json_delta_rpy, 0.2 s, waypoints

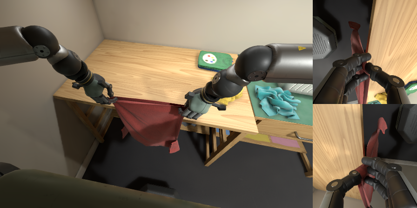R 475 -51 136, 23 33 -92, -97 0 -24, 0, tips 0 -5 143, 23 3 144, 0 10 147, -23 4 144. L 478 284 136, 23 -24 -94, 97 -1 24, 0, tips 0 8 144, 23 3 144, 0 -9 149, -23 2 144. Base. Head 10 52. Camera 128 14 600, 61 11 -79, 17 -99 0

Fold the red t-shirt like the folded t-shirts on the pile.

{"right": {"position": {"x": 22.1, "y": 1.3, "z": -33.8}, "rotation": {"roll": -0.5, "pitch": 0.0, "yaw": 0.0}, "thumb": {"thumb_x": 0.0, "thumb_y": 6.0, "thumb_z": -2.9}, "index": {"index_x": 0.0, "index_y": -0.1, "index_z": -0.1}, "middle": {"middle_x": 0.0, "middle_y": -8.2, "middle_z": -3.1}, "ring": {"ring_x": 0.0, "ring_y": 0.7, "ring_z": 0.0}}, "left": {"position": {"x": 21.2, "y": 1.3, "z": -33.0}, "rotation": {"roll": 1.0, "pitch": -0.3, "yaw": 0.5}, "thumb": {"thumb_x": 0.0, "thumb_y": -8.4, "thumb_z": -4.2}, "index": {"index_x": 0.0, "index_y": 0.1, "index_z": 0.0}, "middle": {"middle_x": 0.0, "middle_y": 11.6, "middle_z": -4.8}, "ring": {"ring_x": 0.0, "ring_y": -0.4, "ring_z": 0.2}}}
